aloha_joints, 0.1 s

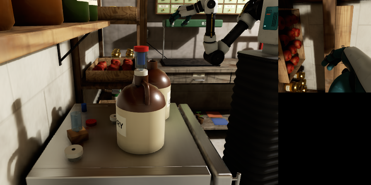R joints 32 9 139 -28 -110 -44, 391 -386 384, 17 -76 -63, 98 7 18, 65, tips 15 7 124, 24 87 125, 6 87 125, -10 40 66, -22 39 60. Torso joints 416. Base. Camera 1032 886 415, -28 -90 -32, -95 30 0
[0.561, 0.163, 2.432, -0.484, -1.918, -0.760, 0.68, 0.015, 0.007, 0.124, 0.024, 0.087, 0.125, 0.006, 0.087, 0.125, -0.010, 0.040, 0.066, -0.022, 0.039, 0.060, 0.416, 0.000, 0.000, 0.000]

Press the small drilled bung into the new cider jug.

[0.562, 0.160, 2.432, -0.487, -1.917, -0.763, 0.68, 0.015, 0.007, 0.124, 0.024, 0.087, 0.125, 0.006, 0.087, 0.125, -0.010, 0.041, 0.066, -0.021, 0.039, 0.060, 0.416, 0.021, -0.002, 0.113]
